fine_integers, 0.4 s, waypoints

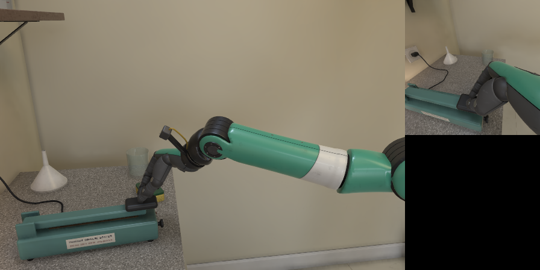R 826 -359 120, 59 6 -81, 10 -99 -1, 0, tips 25 46 153, 24 71 154, 9 54 93. Camera 782 375 530, -13 -93 -34, -99 14 0
82619,-35854,12025,-29481,-1445,-9607,0,2459,4594,15295,2430,7088,15442,874,5440,9308

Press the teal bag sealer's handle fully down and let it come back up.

83952,-35647,17725,-29639,-1428,-9356,28,2253,5692,14950,2648,6034,15100,875,5383,8811
